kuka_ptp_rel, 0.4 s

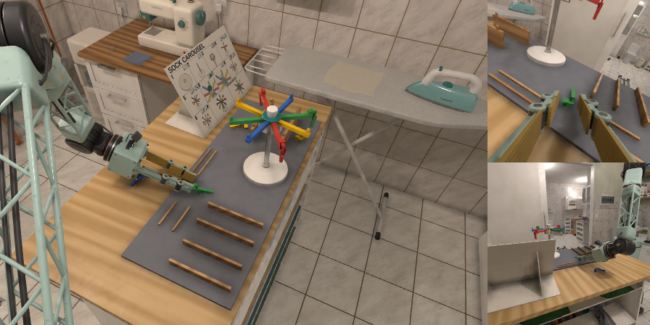R joints -30 52 104 -59 74 146, 737 86 888, 11 -89 -45, -96 -21 18, 43. Torso joints 60. Base. Camera 70 -247 1726, 68 15 -72, 24 -97 3

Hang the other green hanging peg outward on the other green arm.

PTP_REL {A1 0.69, A2 0.25, A3 0.53, A4 -0.78, A5 -0.64, A6 0.54}
